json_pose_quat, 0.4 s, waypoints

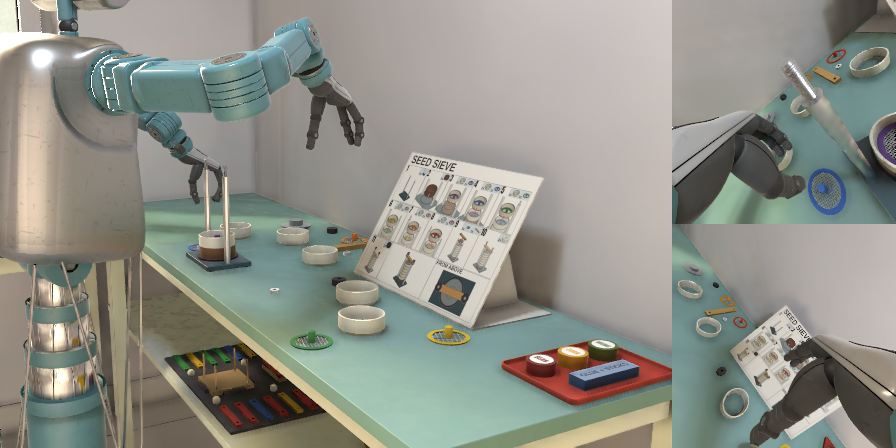R 409 -400 1099, 0 0 -100, 100 0 0, 96, tips 15 -12 123, 21 106 124, 4 106 125. L 503 175 897, 1 0 -100, -99 13 -1, 41, tips 15 -17 124, 23 -72 125, 6 -73 125. Base. Camera -676 -1533 1273, 68 70 -21, 72 -69 0
{"right": {"position": [0.409, -0.400, 1.099], "rotation": [0.000, -0.707, -0.707, 0.000], "gripper": 0.096, "thumb": [0.015, -0.012, 0.123], "index": [0.021, 0.106, 0.124], "middle": [0.004, 0.106, 0.125]}, "left": {"position": [0.503, 0.175, 0.897], "rotation": [0.001, -0.660, 0.751, -0.004], "gripper": 0.041, "thumb": [0.015, -0.017, 0.124], "index": [0.023, -0.072, 0.125], "middle": [0.006, -0.073, 0.125]}, "base": [0.000, 0.000, 0.000]}

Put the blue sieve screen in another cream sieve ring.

{"right": {"position": [0.410, -0.400, 1.099]}, "left": {"position": [0.491, 0.186, 0.819], "rotation": [0.001, -0.671, 0.741, 0.001], "gripper": 0.038, "thumb": [0.015, -0.020, 0.124], "index": [0.023, -0.074, 0.125]}}
